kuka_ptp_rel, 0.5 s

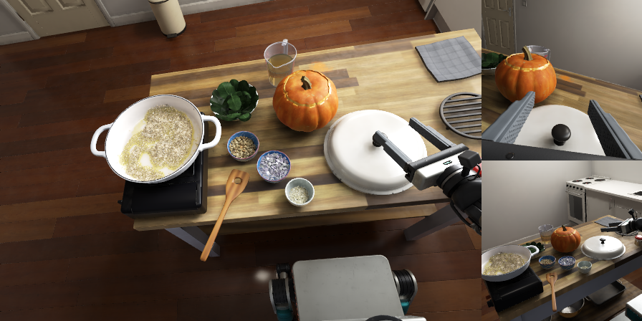R joints 10 8 -28 140 113 59 33, 511 -108 179, 92 26 -30, 28 -96 0, 86. Torso joints 153. Camera 144 230 819, 46 9 -88, -6 -99 -13

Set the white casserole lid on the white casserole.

PTP_REL {A1 0.86, A2 10.62, A3 1.67, A4 -0.84, A5 7.75, A6 6.29, A7 -6.74}
